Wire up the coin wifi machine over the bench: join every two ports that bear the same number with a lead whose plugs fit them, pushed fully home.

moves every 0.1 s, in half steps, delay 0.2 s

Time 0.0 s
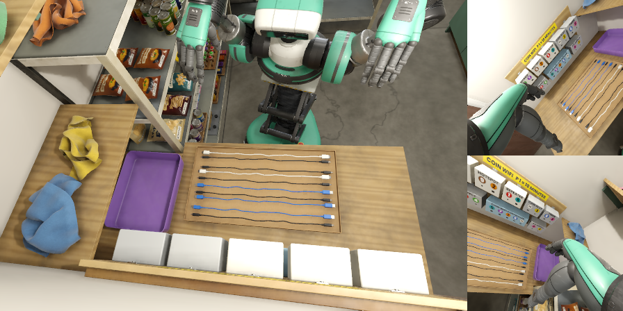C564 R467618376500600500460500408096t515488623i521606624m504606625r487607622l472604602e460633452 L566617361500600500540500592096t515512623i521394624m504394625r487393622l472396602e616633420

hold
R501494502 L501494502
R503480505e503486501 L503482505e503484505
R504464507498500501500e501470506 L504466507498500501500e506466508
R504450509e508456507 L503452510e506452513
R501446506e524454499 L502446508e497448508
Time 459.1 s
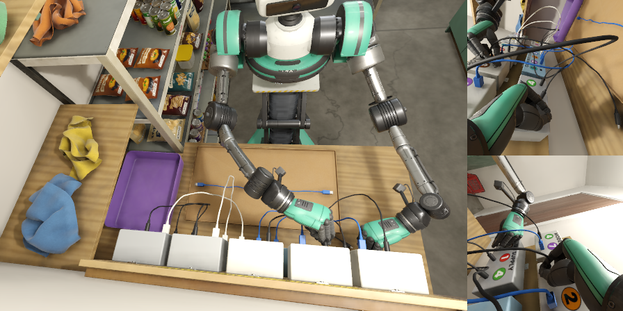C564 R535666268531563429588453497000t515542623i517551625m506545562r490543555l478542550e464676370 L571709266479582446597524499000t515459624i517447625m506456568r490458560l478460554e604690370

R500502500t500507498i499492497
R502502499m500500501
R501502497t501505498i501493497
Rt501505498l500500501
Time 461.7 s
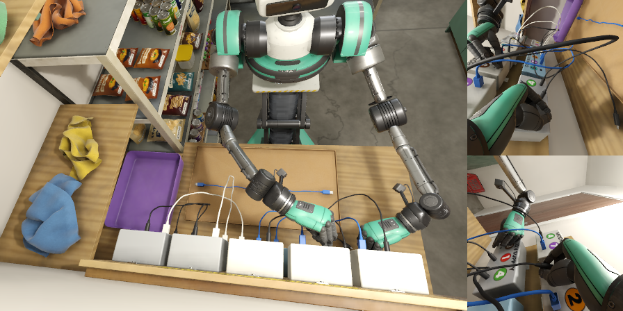C564 R536668267531563429588453497000t515541624i517552625m506544565r490542558l478541553e464676370 L571709266479582446597524499000t515459624i517447625m506456568r490458560l478460554e604690370

R501484538508510503500e467498505
R497486544511512504500 Lt500497499i500503499
R495490554516516505500i501494498
R494498561521522505500t501506498i501492498m500501499r500500499l501501499
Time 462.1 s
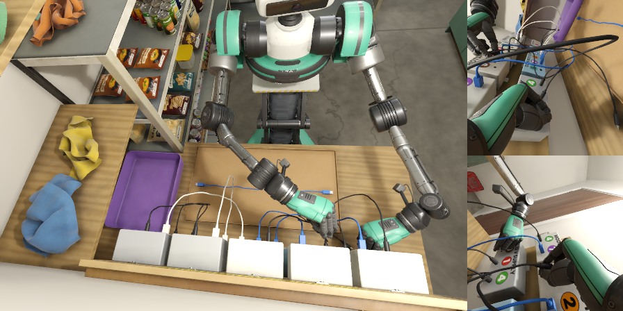C564 R536665273527567430588454491000t515541624i517552625m506544565r490542558l478541553e460677370 L571709266479582446597524499000t515459624i517447625m506456568r490458560l478460554e604690370

R494502563523526506500t501508497i501491497m500501498
R493504566525528505500t502509497i502489496r499501498l500501499
R491504567525528505500t501511496i502488495
R491508567525526505500t502513495i502487494m500500499
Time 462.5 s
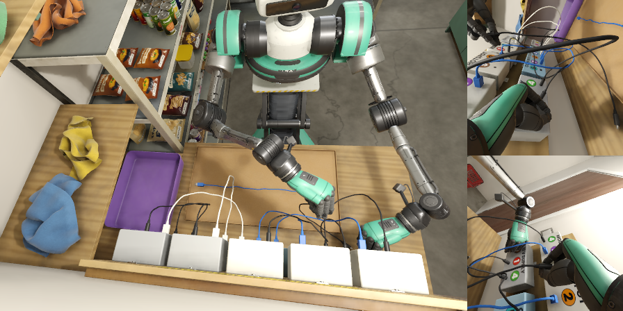C564 R535665285514576437587460472000t515541624i517552626m506545564r490542557l479541552e453677372 L571709266479582446597524499000t515459624i517447625m506456568r490458560l478460554e604690370

R485516565525524505500i502488495
R482528563523524506500
R478544560521522507500i502487495
R477556556521520505500
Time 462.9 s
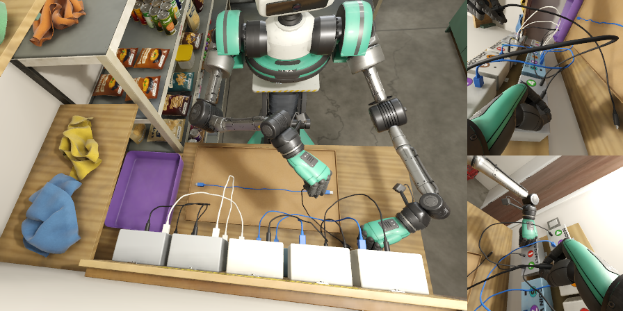C564 R532668300500586450581470450000t514541624i517551625m506545563r489543556l478542551e450677372 L571709266479582446597524499000t515459624i517447625m506456568r490458560l478460554e604690370

R474562555521520505500
R473562554519520506500
R473562554519518506500l500500499
R473562554518518505500
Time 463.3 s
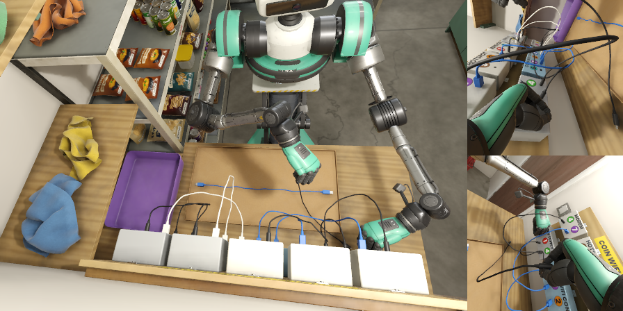C564 R526679313490593463573482434000t514542623i517551625m506545563r489543556l478542551e447681375 L571709266479582446597524499000t515459624i517447625m506456568r490458560l478460554e604690370

R473558554518518505500
R475554548516518505500
R482542536513514505500l501500500
R487528524510508502500t502510496i502489495
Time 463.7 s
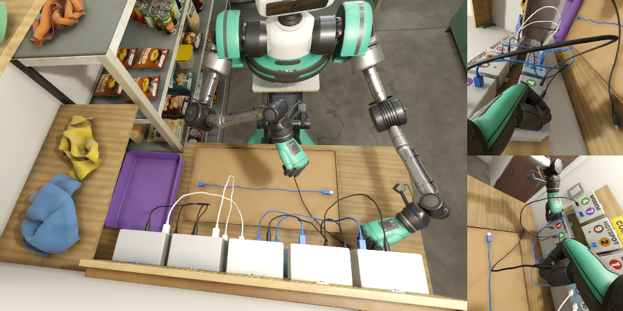C564 R520692324483596477564493423000t514542623i517551625m506545563r489543556l478542551e442687379 L571709266479582446597524499000t515459624i517447625m506456568r490458560l478460554e604690370

R495512512505504502500t502509497i502490496 L500500500
Rt501504499i501495498
Rm500500501l500500501
R500500500r500500501
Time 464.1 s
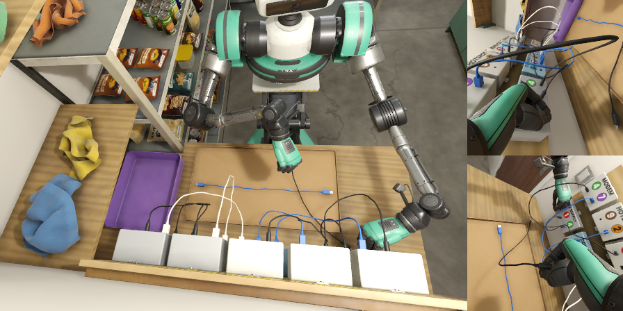C564 R517699330479597485558500418000t514541623i517551625m506545563r489543556l478542551e441690381 L571709266479582446597524499000t515459624i517447625m506456568r490458560l478460554e604690370

Rm500500502r500499501l501499502
Ri501494498
hold
Rr500500501e519528506
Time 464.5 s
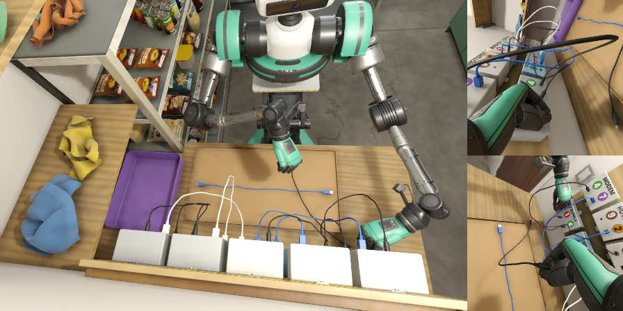C564 R517699330479597486558500418000t514541624i517552625m506545564r490543557l478542552e441690381 L571709266479582446597524499000t515459624i517447625m506456568r490458560l478460554e604690370

R501498502e543558514
Rt501506498e559572520
Rt501507498i501492497r500500499l500500499e568568524
Rt502509497i502490496m500500499r500501498l500501499e571562527
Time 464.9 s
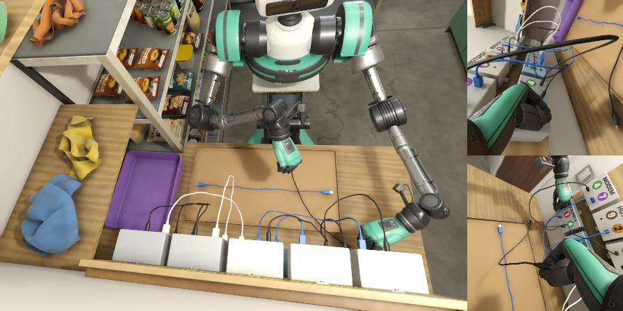C564 R517699330479597486558500418000t514541624i517552625m506545565r490542558l478541553e445696383 L570709266479582446597524499000t515459624i517447625m506456568r490458560l478460554e604690370

Rt502510497i502489496e575554530
Rt502512496i502488495m500500498l500501499e580548532 Li501502499
Rt502513495i502487494e581540533
Rr500500499e556524523
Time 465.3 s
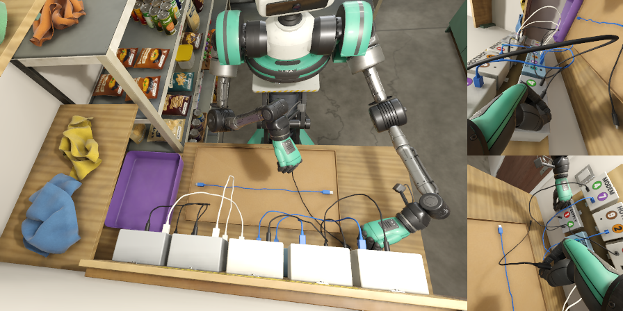C564 R517699330479597486558500418000t514541624i518551625m506545564r490543557l478542552e460709388 L571709266479582446597524499000t515459624i517447625m506456568r490458560l478460554e604690370

Rt502510496i501489496 Li500503499
Rt502508497i500490496
Rt502504499i499494498
Rt501505499m500500501r500500501l501499501
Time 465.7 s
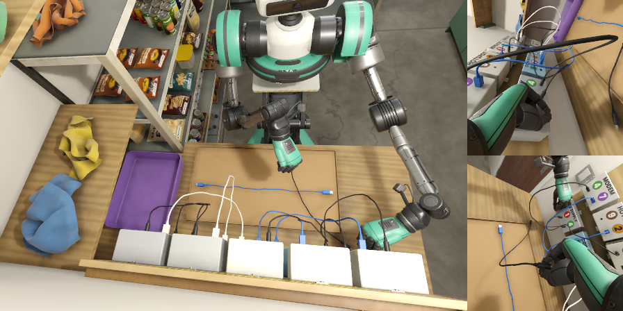C564 R517699330479597486558500418000t515542623i519551625m506545563r490543556l478542551e472714393 L571709266479582446597524499000t515459624i517447625m506456568r490458560l478460554e604690370

Rm500500502
Ri500495498
R497504504r500499501 L502502504499500498500t500499499i500502499m500500501r500501501l501500501
R493514508500504500500t502506498i501494498l500500501e484506508 L504506509496500496500t500504500i499496500m500500502r500501503l501501502
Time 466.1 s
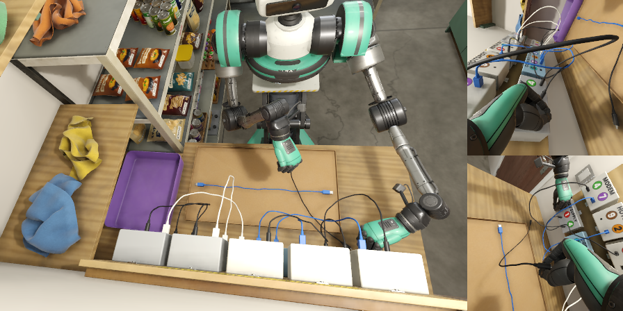C564 R517699330479597485558500418000t514541624i517551625m506545563r490543557l478541552e471714393 L571709266479582446597524499000t515459624i517447625m506456568r490458560l478460554e604690370

R485528514500508500500e464510513 L512512519488500490500t500510501i499490501m500501504r500501505l501502503
R476542519500514500500m500499501e441512520 L520520526484500486500t500511501i498489501m500501504r500501505l500502503
R470556524500516500500e427512529 L522530531481498485500m500501504r500500502l500500502
R463562525500518500500e434516542 L521540530480496483500i499496500m500500502r500500502
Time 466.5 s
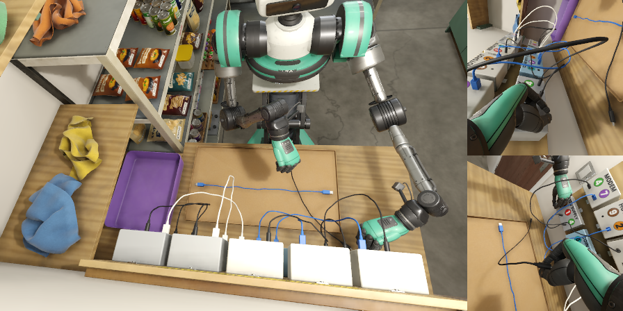C564 R515702332478597486555500417000t514541624i517552626m506545564r490542558l478541552e468716395 L572711268482580443598520498000t515463624i516444625m506456570r490459563l479461556e606693372

R459568525500520500500e449524554 L520556526481492485500m500499502r500500501l500499501
R455570522500522500500 L517568516482488487500l500500501
R454572520500522500500 L514576511481486489500
R453572519500522500500 L515576508482484491500
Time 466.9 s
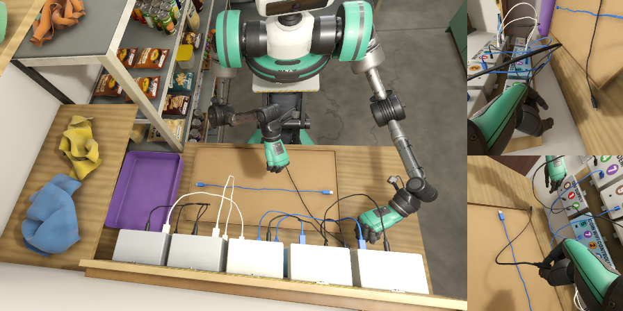C564 R508715337477597489544500410000t515541624i517552626m506544565r490542558l478541553e454719403 L577719273494573432600508500009t515471624i515436626m506457574r490460566l479461558e612703383

R455568518500522500500 L510574506485480492500
R458558514500520500500 L502564504488476493500
R461548511498518501500 L490554503490472494500
R463540507498516501500 L484544499494466496500
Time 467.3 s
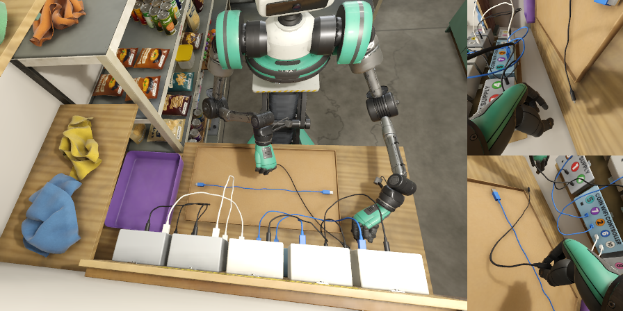C564 R498730341476597493529500404000t515541624i517552626m506544565r490542558l478541553e447723417 L580735275507564424599502511010t515471625i515435626m506456575r490460566l478461559e613712393

R466534503500516500500 L479536497495462498500
R470532502500514500500 L479532497495462498500
R474528502500512500500 L479530497497462499500
R479522502501508502500 L478524495500462500500e414524507
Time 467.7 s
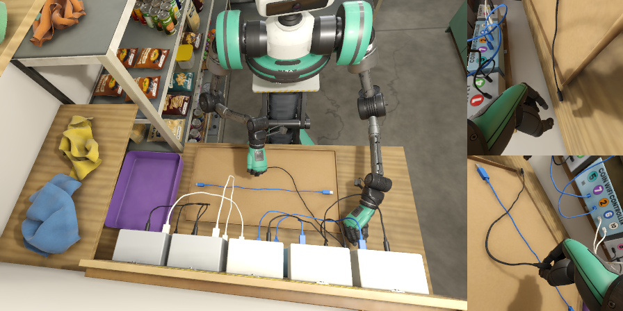C564 R490739342475597495516500401000t515541624i517552626m506544565r490542558l478541553e443724425 L578745275527559424594500534010t515471625i515435626m506456575r490460566l478461559e606719399

R483518502501506502500 L475518495500460500500e421514499
R487512500 L475510495503460501500e433504491
R491510500t502506498 L477506494503462501500e439496485
R494508501 L479504493503464501500e444490481
